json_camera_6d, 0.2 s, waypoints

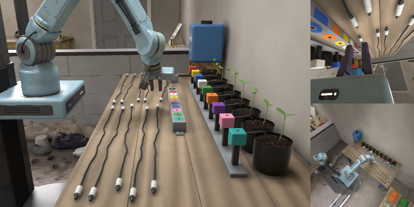R -6 -61 1055, 5 72 70, -99 -4 11, 19. Base. Camera 359, -1 -95 -31
{"arm": {"position": [-0.006, -0.061, 1.055], "rotation": [-0.109, 0.697, -0.709, -0.993, -0.042, 0.112], "gripper": 0.019}, "base": [0.000, 0.000, 0.000]}

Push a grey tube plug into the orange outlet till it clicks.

{"arm": {"position": [-0.002, -0.041, 1.065], "rotation": [-0.020, 0.722, -0.692, -1.000, -0.009, 0.020], "gripper": 0.019}, "base": [0.000, 0.000, 0.000]}
